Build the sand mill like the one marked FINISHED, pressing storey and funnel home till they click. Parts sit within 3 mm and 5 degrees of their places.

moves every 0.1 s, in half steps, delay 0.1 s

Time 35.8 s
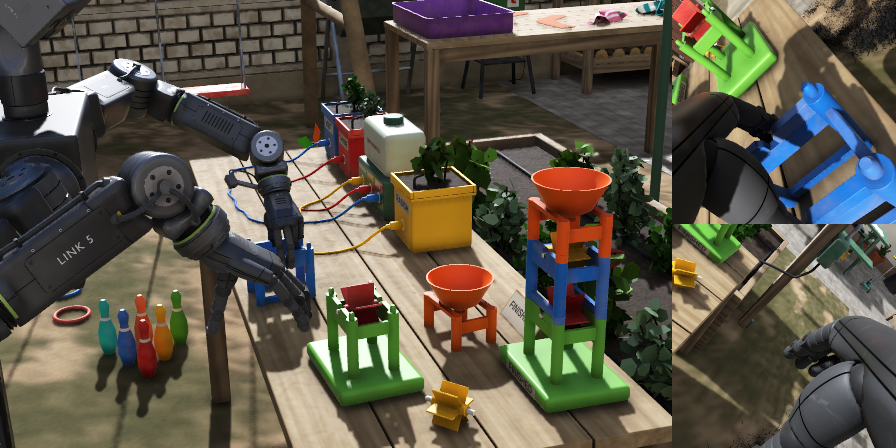C521 R476629501500600500598500518081t513490603i518589604m503590605r489590602l476588586e394617465 L469684688500600500467500594081t513511603i520411604m505411605r491467556l482467550e398608720

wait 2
Lt500490501i500508501m500505500
Lm500511500
Lt500495501i500507501
Lt500482502i500507502m500505501r500500499l501500499
Lt502462499i499517502m500512500r500500497l501500498
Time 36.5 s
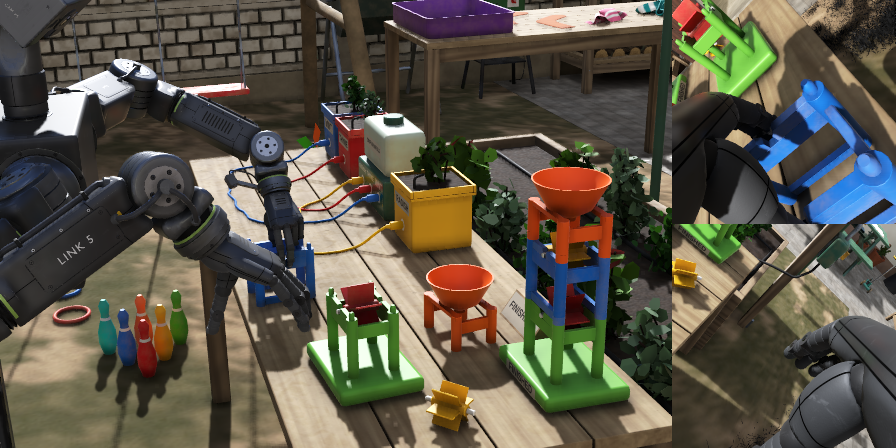C521 R476629501500600500598500518081t513490603i518589604m503590605r489590602l476588586e394617465 L469684688500600500467500594075t513505604i520418605m505419605r491467556l482467550e398608720

Lt503446491i498525501m500521498
L499488498t504447490i498527501m499523498r500500497l500500498
L501462494499498498500t505447487i499528499m499525496l500500498
L508436480499490498500t505447487r500500498
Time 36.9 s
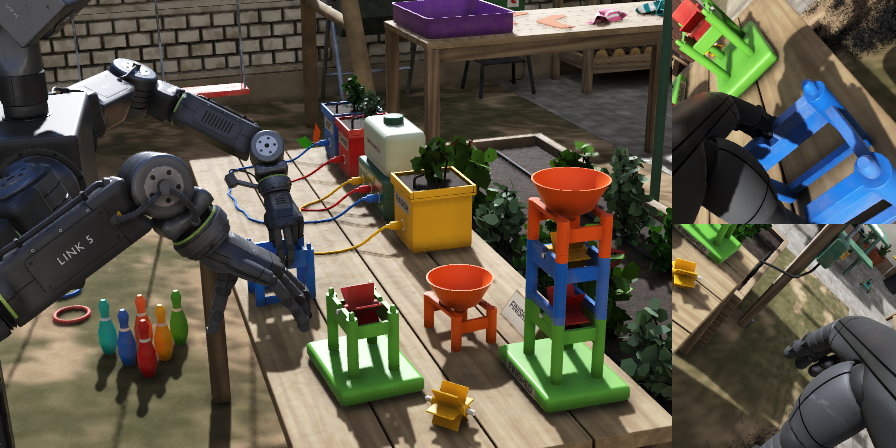C521 R476629501500600500598500518081t513490603i518589604m503590605r489590602l476588586e394617465 L469683688500600500467500594070t512501605i519418605m505419606r491467553l482467548e398608720

L518422456500476500500r500500498l501499498
L527422433500464500500
L534428418500456500500t504450489i498526500m499523497r500500498l500500498
L539434412499452498500t504452490i498525500m499522497r500500498l500500498e527472493
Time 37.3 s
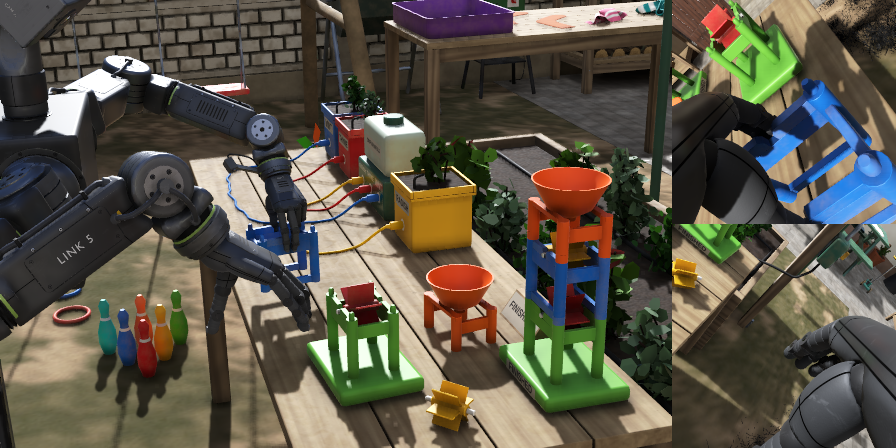C521 R476629501500600500598500518081t513490603i518589604m503590605r489590602l476588586e394617465 L473671680500600501454499589070t512501605i520419605m505419606r492467551l482466546e397605720

L540440409499452498500t504453491i498524500r500499498e539462490
L540440409497452499500t504454492m500521498
L537442409497452499500i499524501r500499499l500499499
L537442409497450499500m500520498r500499499
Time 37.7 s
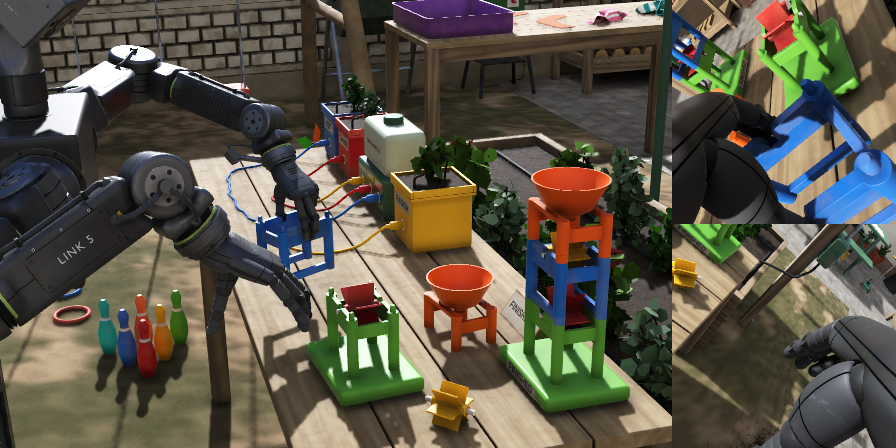C521 R476629501500600500598500518081t513490603i518589604m503590605r489590602l476588586e394617465 L480661665500600501431499573070t513501605i519419605m505419606r492466548l482466544e404598718

L537442409499450498500t503454492
L540440409499450498500
L540442409499450498500t503452491i499525500m499522497r500499499
L540442409499450498500
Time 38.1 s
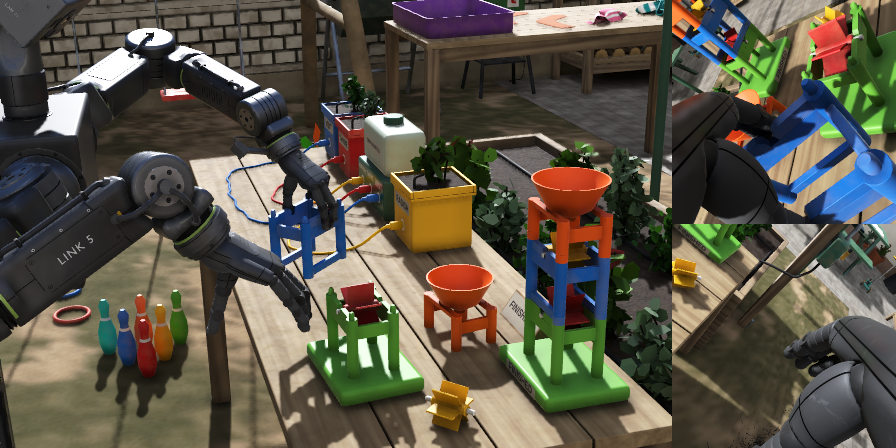C521 R476629501500600500598500518081t513490603i518589604m503590605r489590602l476588586e394617465 L487652650500600501414499550070t513501605i520418605m505419606r492465548l482465543e417590712

L540444409499450498500e586442431
L538446411499450498500e587442418
L538450411499450498500e582446412
L538456411499450498500t502453492m500521498e579452404
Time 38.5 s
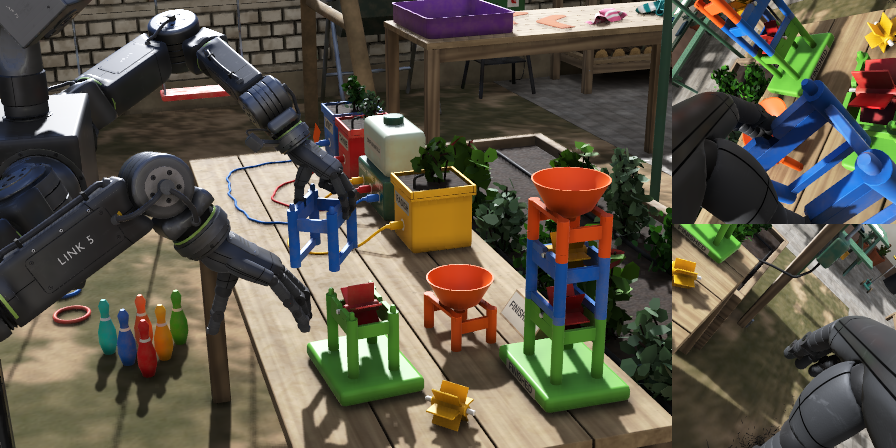C521 R476629501500600500598500518081t513490603i518589604m503590605r489590602l476588586e394617465 L494643635499600501403499524070t513501605i520419605m505419606r492464547l482465543e431580699

L537462409499452498500e576458396
L538470411499452498500e572466389
L538482411499452498500e566472381
L536502415499454498500e556472374
